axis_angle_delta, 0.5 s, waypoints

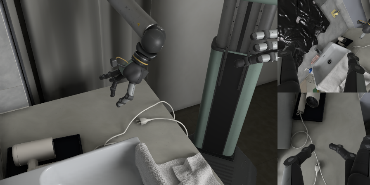R 401 -362 129, 41 -40 -82, -68 -73 2, 37, tips 0 -33 144, 23 101 131, 0 22 145, -23 102 129. L 511 20 453, 43 -88 -19, -68 -17 -71, 126, tips 0 75 145, 23 -74 147, 0 -74 147, -23 -74 147. Camera 1114 -13 798, -73 -27 -63, -36 93 1

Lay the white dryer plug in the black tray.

right position: -4.5 9.0 -6.4; rotation: 0.31 0.39 -0.87 4.7; gripper: 4.7; thumb: 0.0 -0.1 0.1; index: 0.0 0.3 -0.3; middle: 0.0 1.0 0.2; ring: 0.0 0.1 0.0
left position: 0.0 0.1 0.0; thumb: 0.0 0.0 0.0
